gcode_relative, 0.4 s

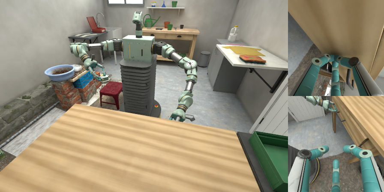R 538 -144 936, 26 72 -64, 71 -60 -38, 44, tips 0 -30 147, 26 15 147, -26 15 147. L 734 397 736, 87 -29 -39, 45 16 88, 0, tips 0 1 144, 4 -8 146, -6 -7 146. Base. Camera 1291 359 1358, -80 -19 -57, -24 97 1

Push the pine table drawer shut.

T1 G91 G1 X0.0 Y0.0 Z0.0 A0.0 B0.0 C0.0 S43.7
T2 G91 G1 X10.6 Y0.0 Z0.0 A0.0 B0.0 C0.0 S35.8
